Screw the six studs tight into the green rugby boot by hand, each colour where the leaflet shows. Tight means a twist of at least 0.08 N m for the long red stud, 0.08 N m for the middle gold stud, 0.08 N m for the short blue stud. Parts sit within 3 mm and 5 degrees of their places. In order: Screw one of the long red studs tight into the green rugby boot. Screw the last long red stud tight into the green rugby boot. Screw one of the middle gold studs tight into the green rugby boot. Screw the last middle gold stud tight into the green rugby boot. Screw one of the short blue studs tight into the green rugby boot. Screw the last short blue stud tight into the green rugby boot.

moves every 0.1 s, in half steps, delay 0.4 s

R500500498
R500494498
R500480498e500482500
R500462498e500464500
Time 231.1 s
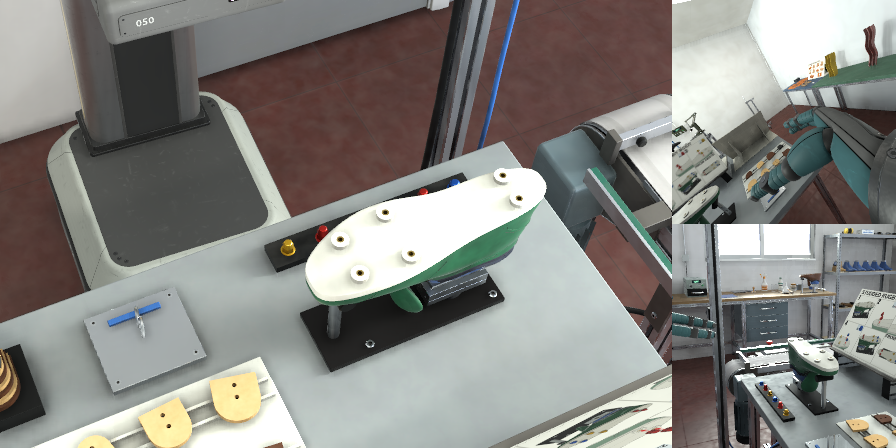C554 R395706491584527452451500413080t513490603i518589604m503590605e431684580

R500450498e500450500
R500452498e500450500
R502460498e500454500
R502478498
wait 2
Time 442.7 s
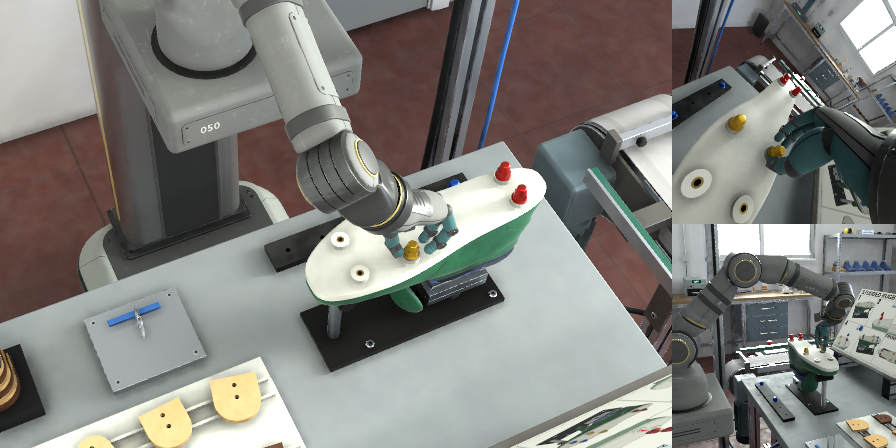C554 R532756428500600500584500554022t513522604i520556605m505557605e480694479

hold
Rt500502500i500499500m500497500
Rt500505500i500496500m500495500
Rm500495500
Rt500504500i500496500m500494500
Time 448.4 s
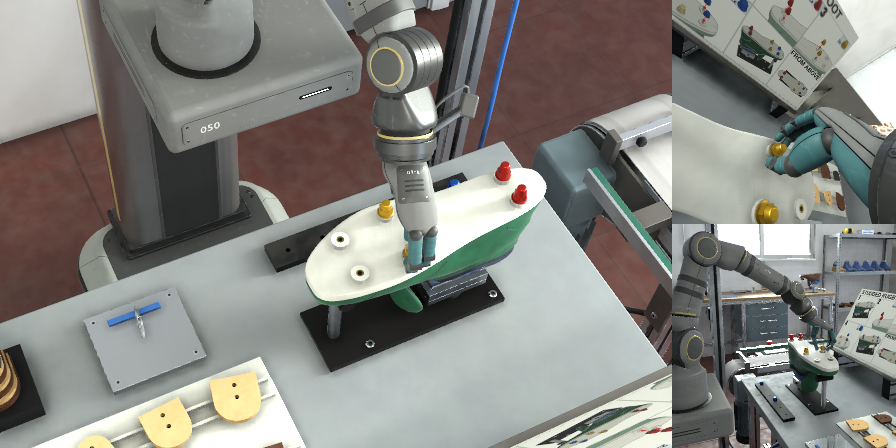C554 R532756428499600501527502404022t513522605i520557605m506557605e484676512

R500496496500390498500
R502496496500382496500
R500498498500378496500
R500500498500376498500
R496500498500390498500
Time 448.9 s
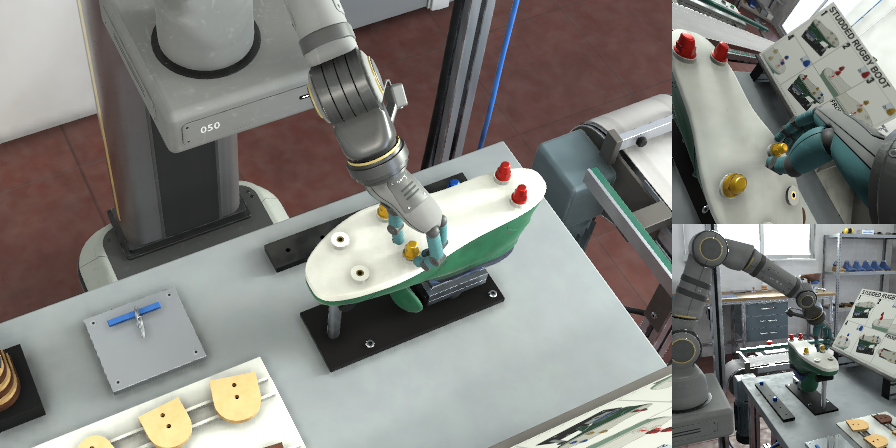C554 R532756428499600501584502446022t513522605i520557605m506557605e477677502

R496500498500428498500
hold
hold
hold
R500500500
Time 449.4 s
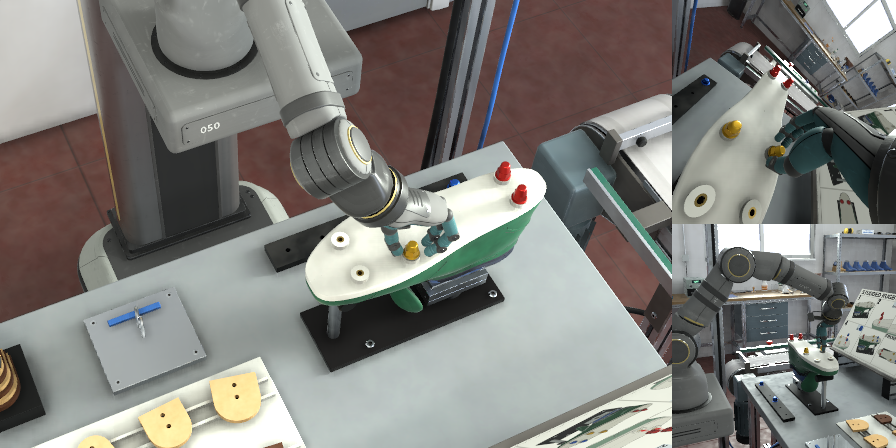C554 R532756428500600500594500533022t513522605i520557605m506557605e478688484

Rt500504500i500496500m500497500
Rt500505500i500495500m500496501
Rt500505500i500495500m500496501
Rt500505500i500494500m500495500
Rt500505500i500494500m500494500
Rt500500499i500494500m500494500
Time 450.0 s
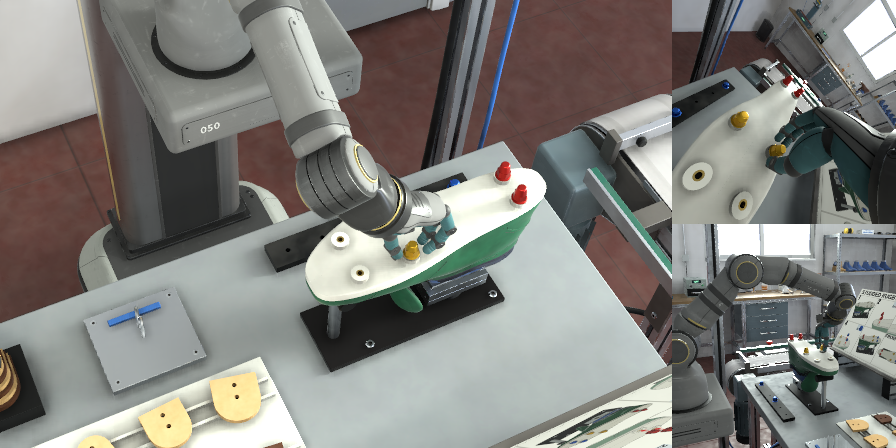C554 R532756428500600500592500540019t513524605i520555606m506556605e478689484

Rt500504499i500498499m500498499
Rt501509497i500498498m499497497
R498500498500512500500m499498498
R500500500500554500500t501510497i499498499m499496498
R502500500500594502500t500510497i499497499m500495498
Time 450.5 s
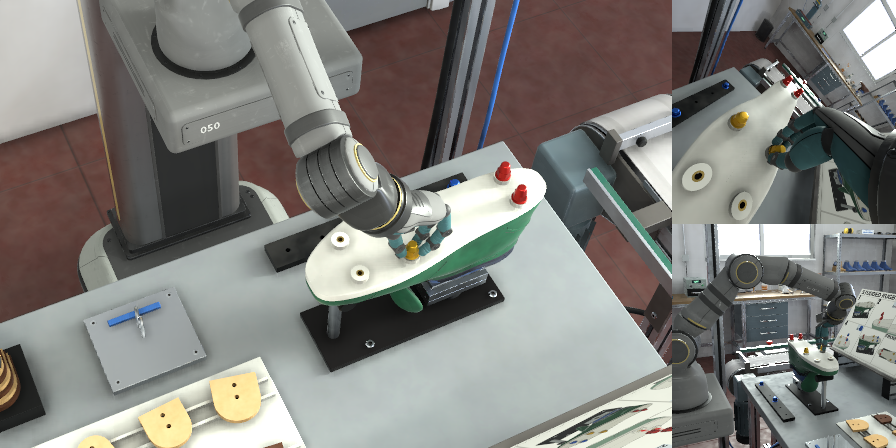C554 R532756428501600500592500540010t513526605i520548606m506550606e478689484

R502498500500620502500t500511497i499496499m500494498
R502500500500624500500t501512497
R500500500500618500500t501513496i499496499
R500500500500608500500t502514495i499496499m500493497
R500502500500598500500
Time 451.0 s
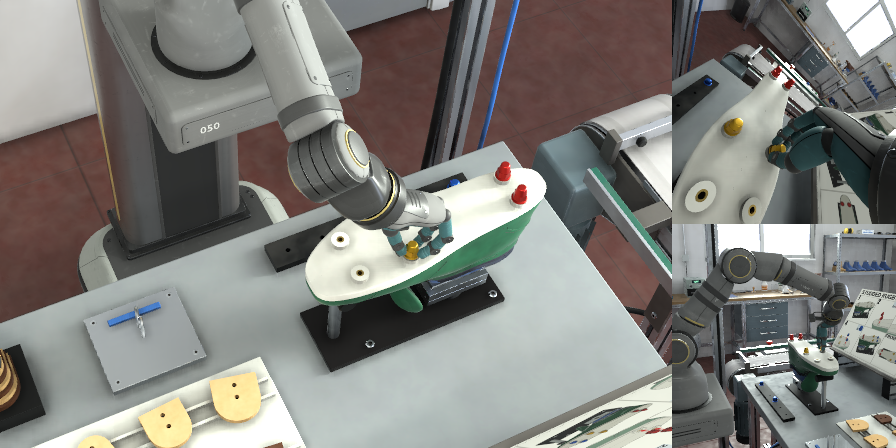C554 R532756428500600500600500502008t513528604i520548605m505550605e477681494

R502502500500590500500t502514495i499494498m500492496
R502502500500584500500
R502502500500586500500
R502502498500590500500e558512528
R502500498500598502500
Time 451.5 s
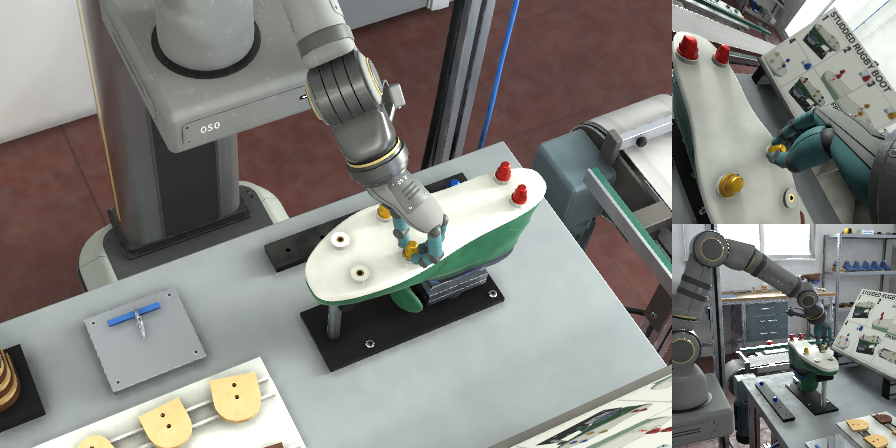C554 R532756428500600500565501424007t513530604i520548605m506551606e479675508

R500500496500608504500
R500500496498620504500
R500500496498626502500
R498498496498628502500
R498498496500628502500
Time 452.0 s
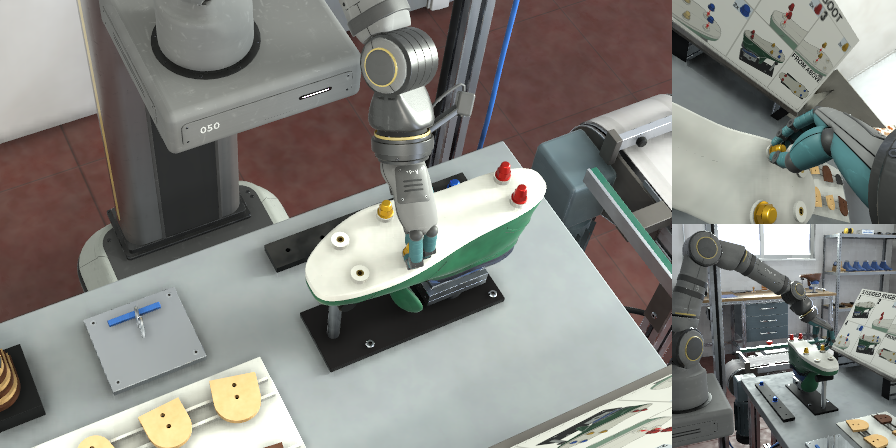C554 R532756428501600501499501400007t512530604i520547605m506552605e492678514

R498498496500628502500
R498500498500628502500
R496500498502620502500
R496500500502582500500t505514495
R498500500502540500500
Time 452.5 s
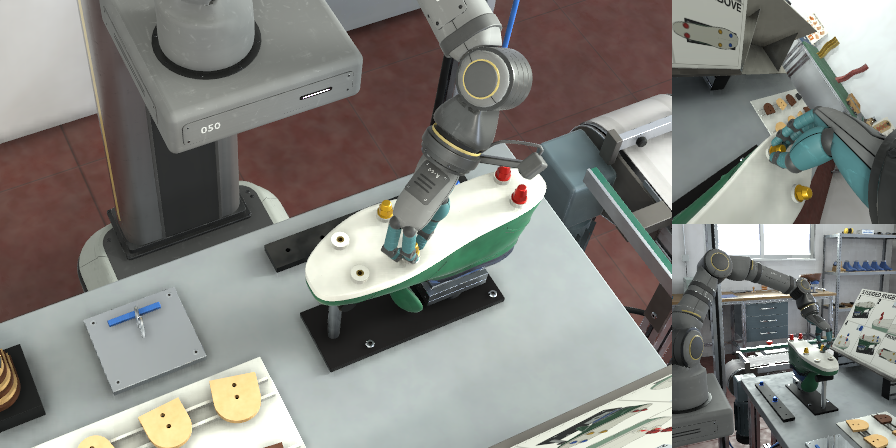C554 R533756428501600500415500447007t512529604i520547605m506552606e512695506

hold
R498500500
hold
hold
hold
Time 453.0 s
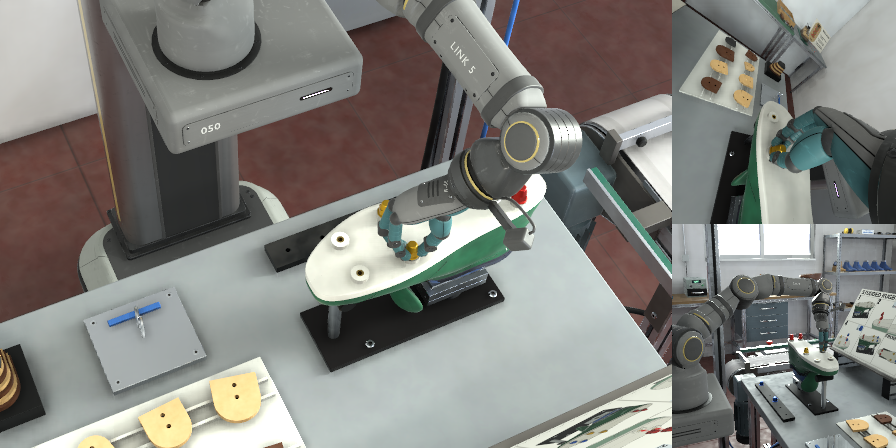C554 R532756427500600500401500511007t512529604i520547605m506552606e515709492

hold
hold
R496500498
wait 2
R498500500t502507498i499498499m499495498
R498500502500496500500t500501500i500501500m500501500
R498500502500484500500t500499500
R498500502500466500500t500499500i500502500m500502500
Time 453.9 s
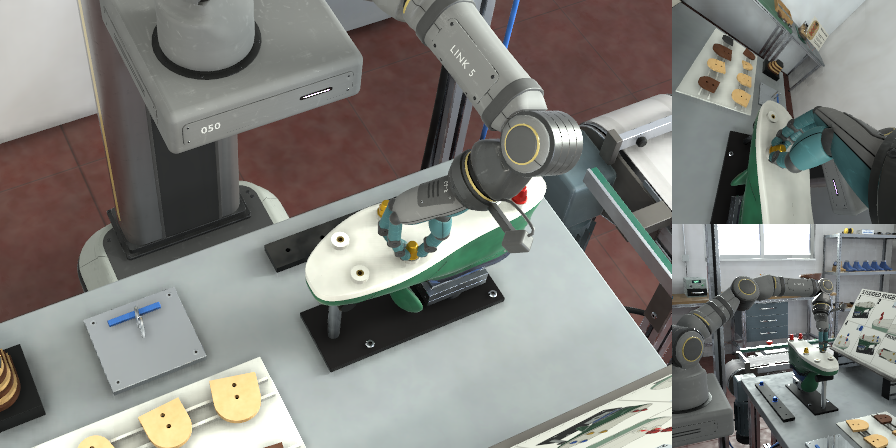C554 R532756427500600500401500511007t513529604i520547605m506551605e515709492

R498500500500434500500t500498500i500502500m500503500
R498498500500404500500t500498500i500503500m500504500
R498498500500386500500t500495499i500508500m500504500
R498498502500380500500t500495499
R498498500500378500500
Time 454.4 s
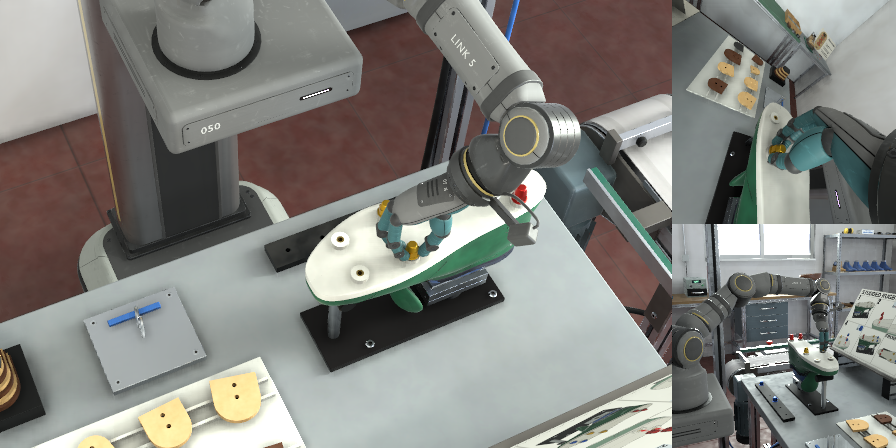C554 R532756427500600500400500491012t513527605i520549605m506553605e515703498

R500498500500376500500t500499501
R500500500500378500500t500500501
R500500502500380498500
R498500502500388498500
R498498500500396498500
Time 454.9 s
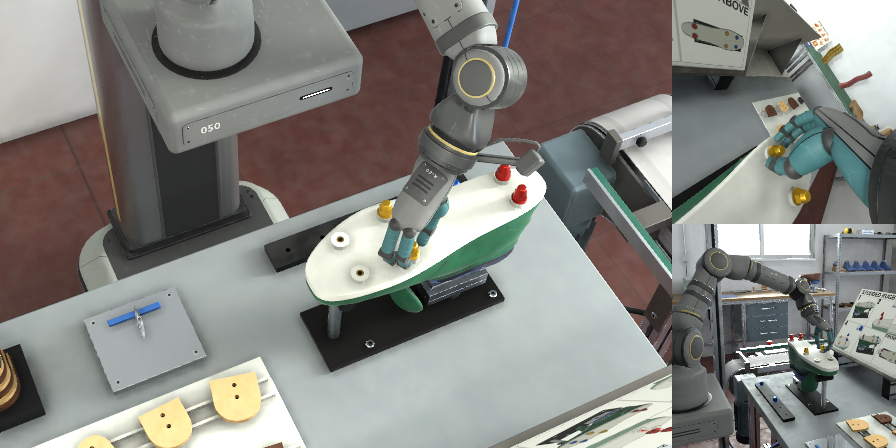C554 R532756427500600501448500415023t513521604i520557605m506557605e502684513

R500498498500404498500
R498496498500410498500
R496496498498414498500
R498496498500412498500
R500496496500404498500
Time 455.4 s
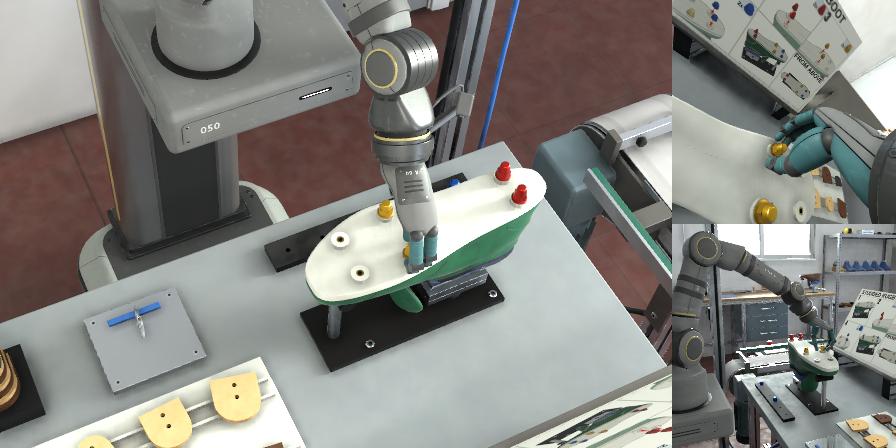C554 R532757428499600501532501405023t513522605i520557605m506557605e484676512

R502498496500396498500
R500496496500386496500
R500498498502382496500
R500498498502378496500
R498498498502378498500
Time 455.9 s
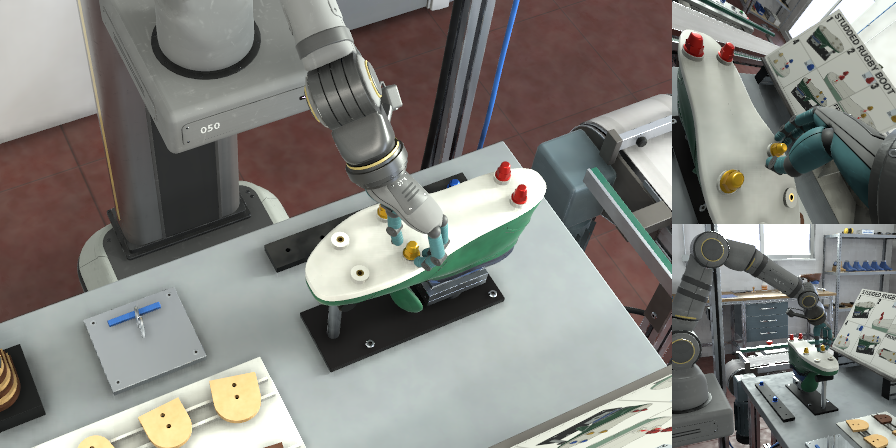C554 R532756428498600500587502451023t513522605i520557605m506557605e477677502

R498498498502378498500
R498500500502380500500
R498502500502380500500
R498500500502396500500
R498500498502436500500
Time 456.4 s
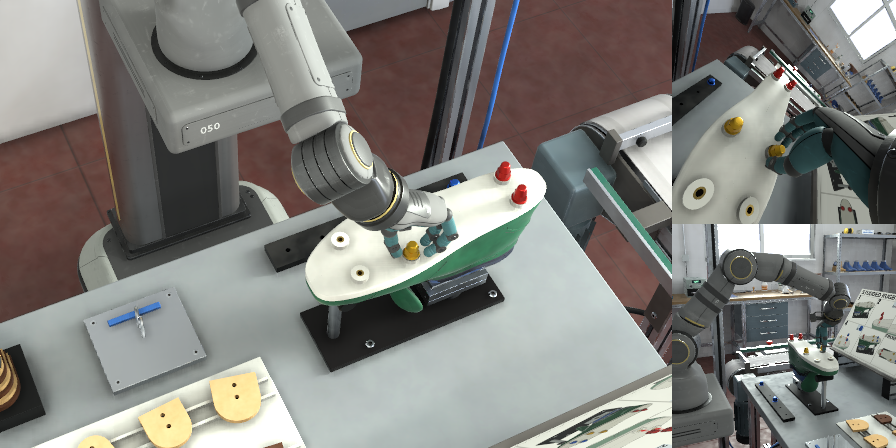C554 R532756428500600499590501543023t513522605i520557605m506557605e479689483

R498500500
hold
R498500500500500500500
hold
Rt500506500i500497501m500495500
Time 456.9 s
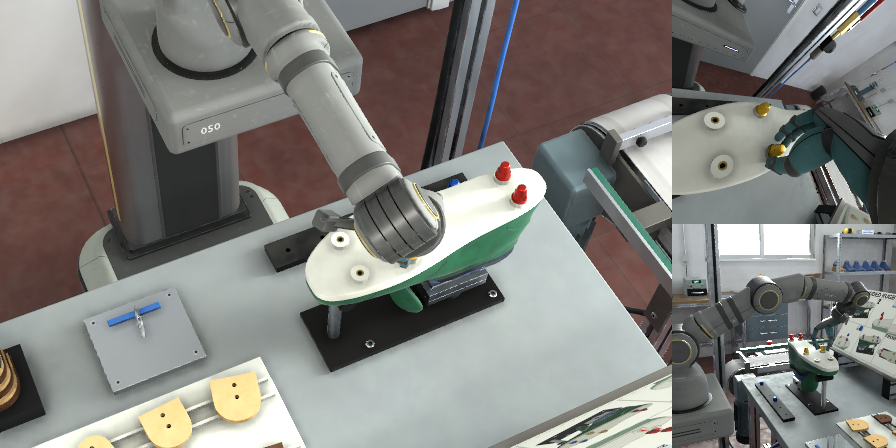C554 R532756428500600500545500589023t513522605i520557605m506557605e487707472

Rt500507500
Ri500496500m500494500
Rt500506500i500493500m500494500
Rt500501500m500499500
Ri500494500
R498500500t500505499i499497500m499497499
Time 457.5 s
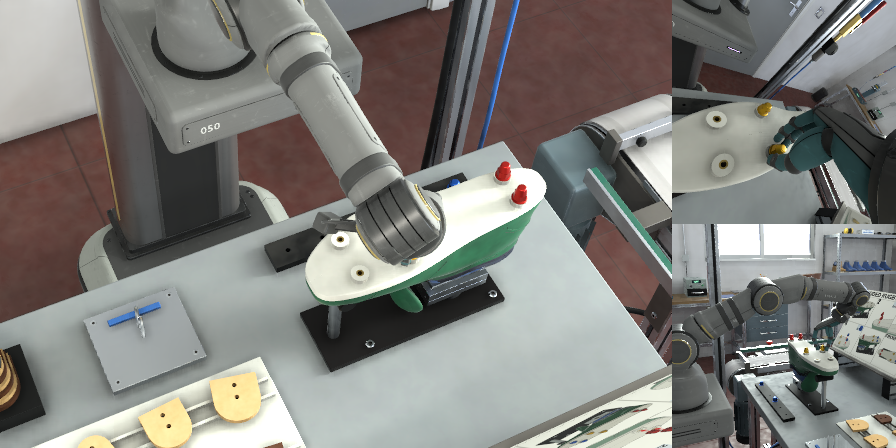C554 R532756428500600500545500589014t513527605i520554606m506553606e487707472

Rt501510497i499497498m499494498
R500500500500516500500t501511497i499497498
R500500500500556500500t501511497i499496498e472442528
R500500502500596500500
R500500502500618500500t500510497i499497499
R500500502500624500500
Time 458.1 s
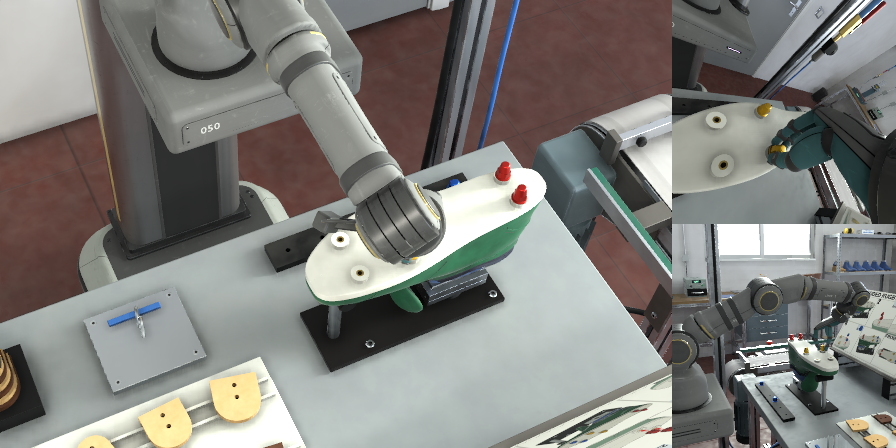C554 R532756428500600500545500589008t513528605i520548605m505551606e486706472

R500500500500624500500
R500500500500624500500
R500500500500624500500
R500500500500620500500
R500500500500608500500m500495498
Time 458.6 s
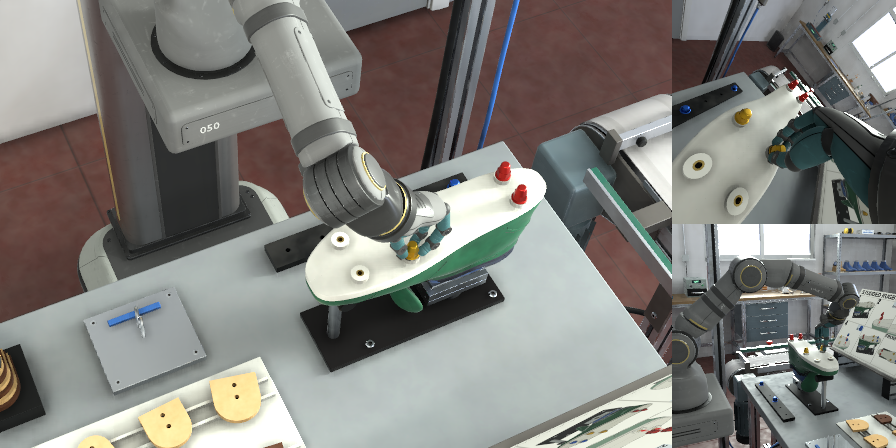C554 R532756428500600500595500531008t513528605i520548605m505550606e477685487

R500502500500598502500
R500502500500590502500
R500502500500584500500
R502502498500580500500
R502502498500584502500
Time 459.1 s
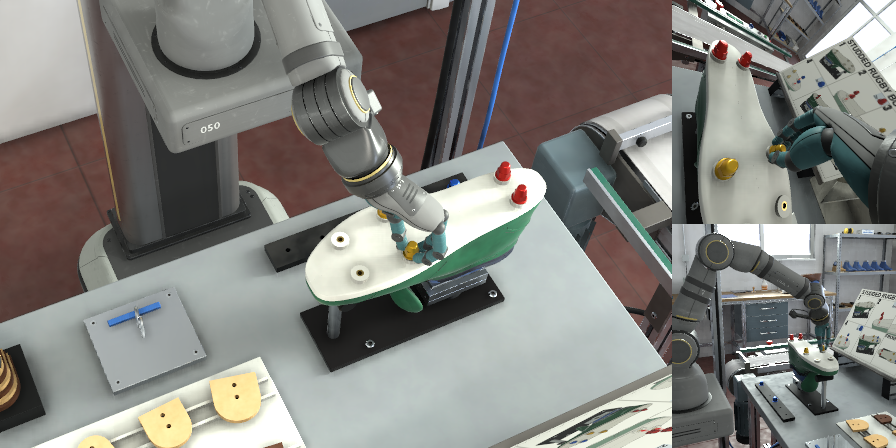C554 R532756428500600501581500441008t512529605i520549605m505551606e477676505

R500502498500594504500
R500500498498604504500e577522521
R500500496498614504500
R498500496498620504500
R498500496500624502500
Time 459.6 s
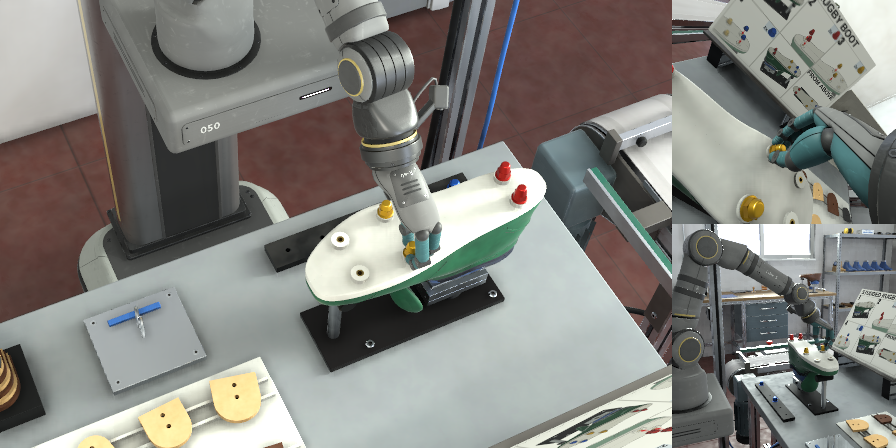C554 R532756428501600501525501403008t512529605i520549605m505551606e486676512

R498500496500626502500
R496500496500626502500t500511497m500493498
R496500498500624502500t500513496i500496499
R496500498500624502500
R498500498502610502500t501515495m499493497
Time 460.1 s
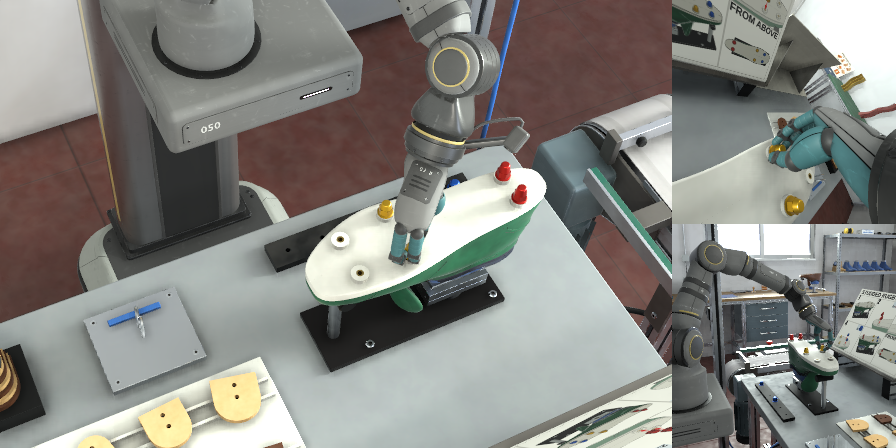C554 R532756428501600500438501422008t513529605i520548605m505551606e506687511

R498502500502570502500t502516494i499497499m499492496
R498502500502530500500
hold
R498500500
hold
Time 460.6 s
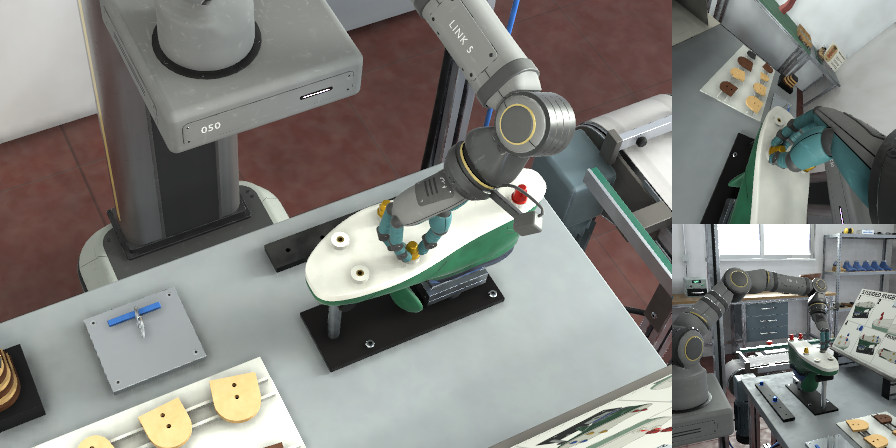C554 R532756427500600499400500505007t511529605i520547605m505551606e515707493

Rt502511497m500494498
R498500502500498500500t500503500i500499500m500499500
R498500504500494500500t500499500i500501500m500501500
R498500504500480500500t500499500i500502500m500502500
R498500502500460500500t500499499i500503500m500503500
R498500502500428500500t499498499i500503500m500503500
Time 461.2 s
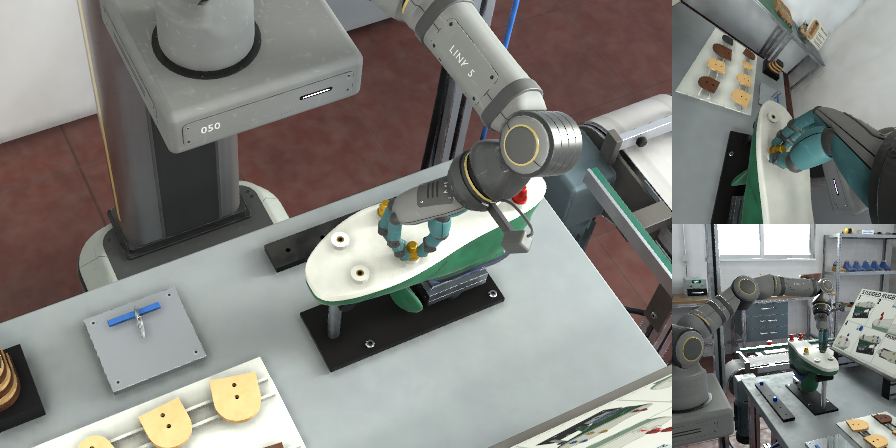C554 R532756427500600500401500511007t512528605i520547605m505551606e515708492

R498498500500400500500t500494499i500507500m500506500
R500498500500384500500i500507500m500504499
R500498500500378500500
R500500500500378500500t501500500
R500500502500376500500
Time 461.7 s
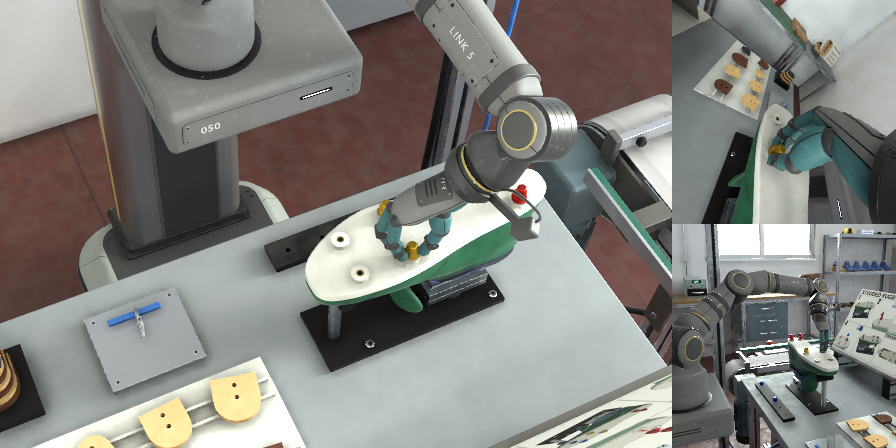C554 R532756428500600500402500480014t512525605i520550605m505554606e514698503

R500498502500378500500
R500498502500380500500m500499500
R500498500500390498500
R500500500500396498500
R498498498500406498500
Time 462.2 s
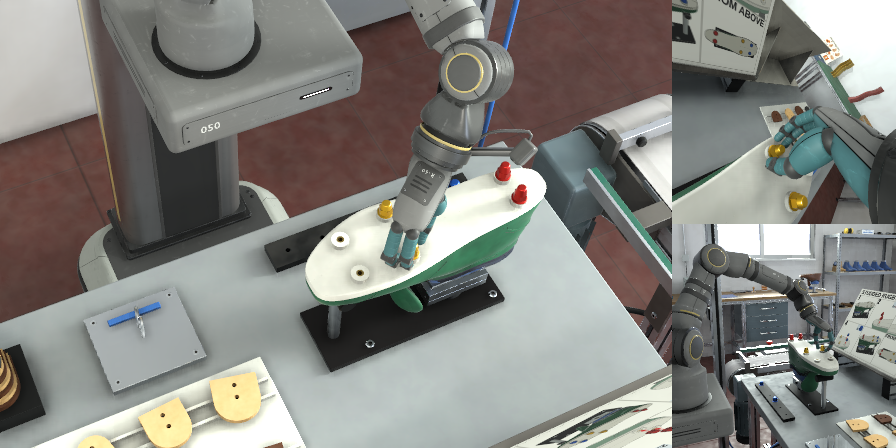C554 R532756428500600501460500408023t513521604i520557605m505557605e497680514

R498496496498412498500
R498496496500414498500
R498498498500410498500
R500498498500402498500
R502496496500394496500
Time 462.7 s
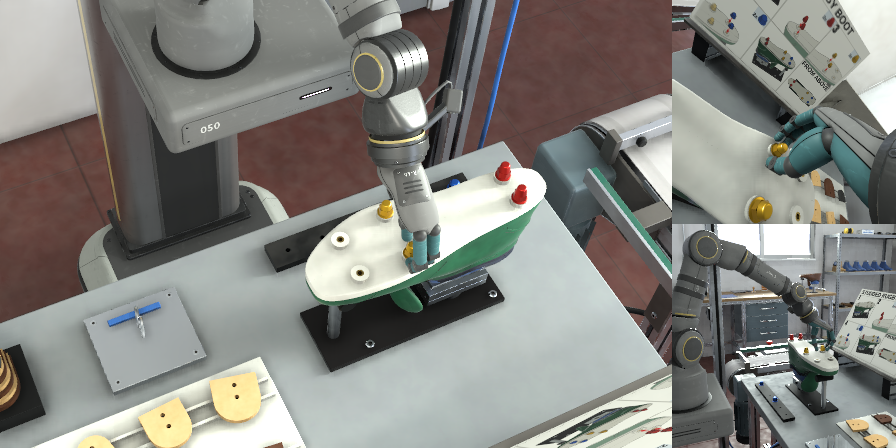C554 R532757428499600501541501409022t513522604i520557605m505556605e481675510

R502496496500386496500
R500496498502380496500
R500498498502378498500
R498498498502378498500
R498500498502380498500
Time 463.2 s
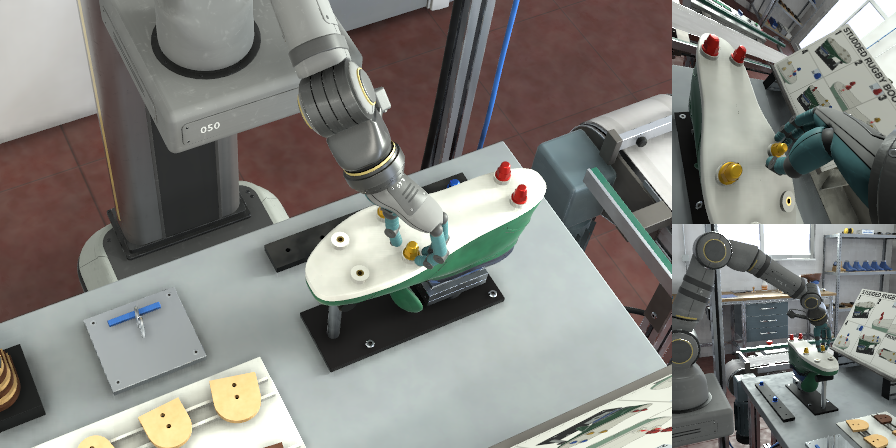C554 R532756428498600500592501462022t513522604i520557605m505556605e476679498

R496500498502380498500
R498500500502380500500
R498500500502404500500
R500502500502444500500
R498500500
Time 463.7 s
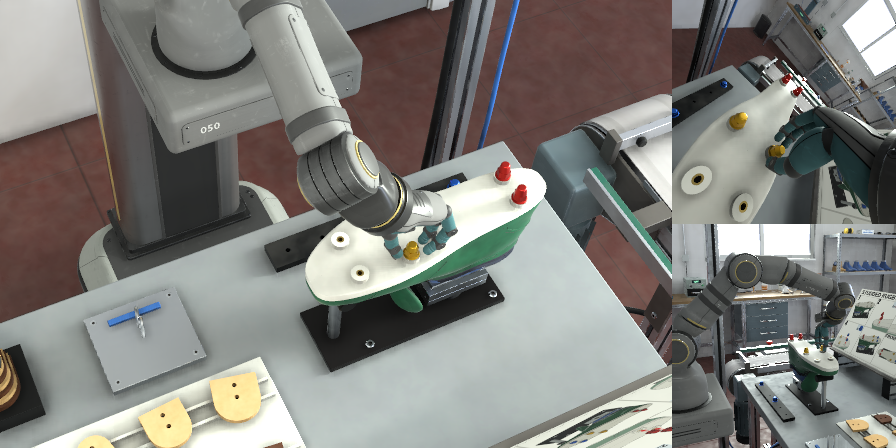C554 R532756428500600499584500554022t513522604i520557605m505556605e480694478

hold
hold
hold
hold
Rt500502500i500498500m500498500
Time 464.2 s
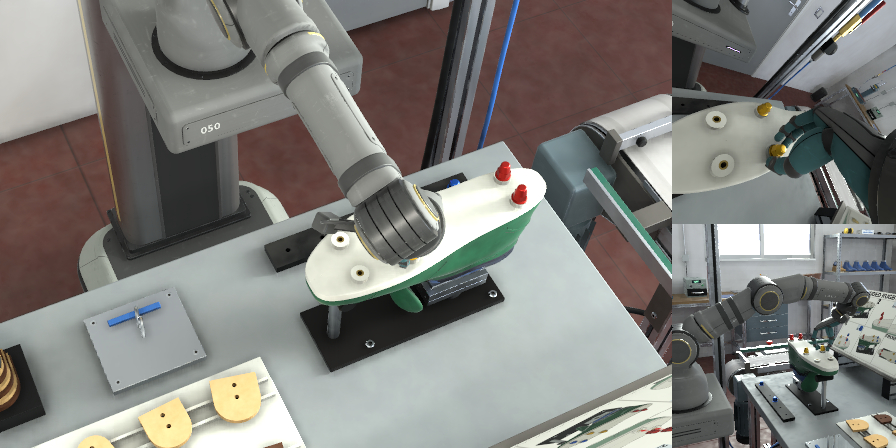C554 R532756428500600500544499590022t513522604i520557605m505556605e486706472

Rt500505500i500496500m500496500
hold
Rt500504500i500496500m500496500
Rt500504500i500496500m500496500
Rt500504500i500496500m500496500
Rt500499500i500496500m500500501
Ri500496500m500501500
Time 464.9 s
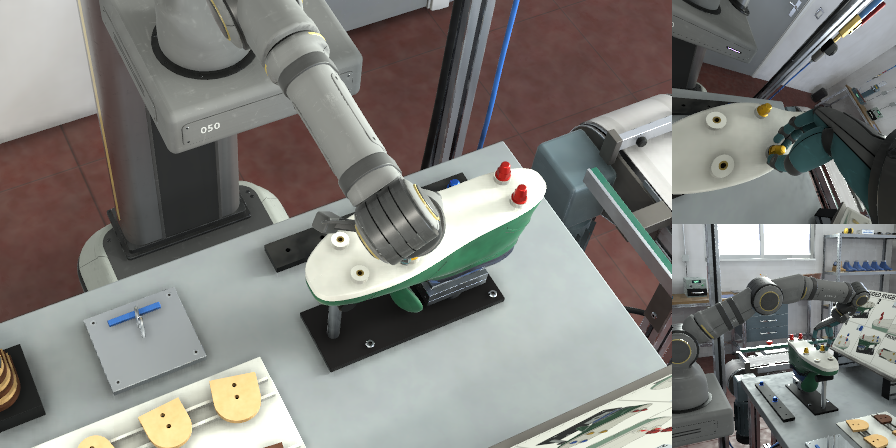C554 R532756428500600500545499589014t513526604i520553605m505552605e486706472

Ri500496501
Ri500495500
Rt500505499i499498499m500497499
Rt500510497i498497497m500495498
R500500498500506500500t500510497
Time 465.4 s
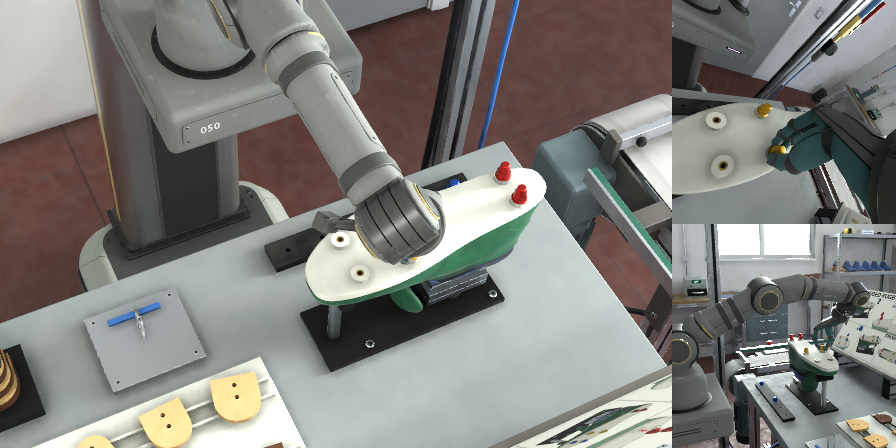C554 R532756428500600500545499589011t513526605i521548606m505551605e486706472

R500500500498542500500t500510497i499496498m500495498
R502500500498582500500t500511497i499495498m499494498e463420544
R500500500498612500500t501513496i499494498m499492497
R500500498500620500500t501515495i499493498
R500500498500620500500t501517494m499491496
